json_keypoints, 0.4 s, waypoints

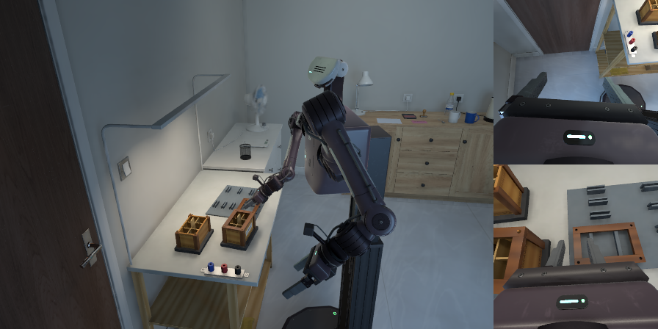R 370 -386 88, 69 -25 -68, -33 -94 0, 42. L 269 510 377, 65 -21 -73, -38 -92 -8, 110. Base. Camera 394 1252 1055, -2 -91 -41, -100 4 -4
{"right": {"points": [287.4, -356.5, 169.1, 380.7, -356.8, 87.4, 360.0, -415.4, 87.7]}, "left": {"points": [191.7, 535.1, 465.1, 244.5, 450.4, 372.0, 294.5, 569.9, 382.4]}, "base": [0.0, 0.0, 0.000]}

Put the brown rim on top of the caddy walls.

{"right": {"points": [286.8, -355.3, 150.5, 379.9, -355.8, 68.8, 359.2, -414.3, 69.1]}, "left": {"points": [191.5, 535.2, 465.0, 244.3, 450.5, 371.9, 294.2, 570.0, 382.2]}}
